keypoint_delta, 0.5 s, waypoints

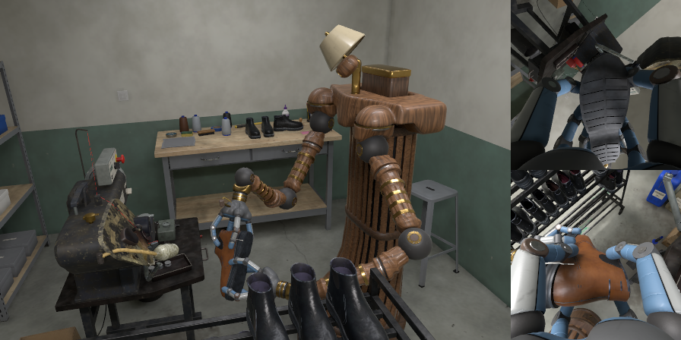R -140 831 1359, -25 78 -57, -27 51 82, 79, tips 0 -56 177, 43 -4 176, -5 42 176, -49 5 176. L -113 921 1272, -89 3 45, -44 5 -89, 89, tips 0 73 178, 38 -4 177, 3 -36 177, -71 4 179. Base. Camera 1823, -1 36 93, 100 4 0

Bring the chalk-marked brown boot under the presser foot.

R500500499518467447483533553t500475502i533504502m506539501r463493501 L500499500507499515494502488t500470495i461511478m496540476r534480492 B500500500
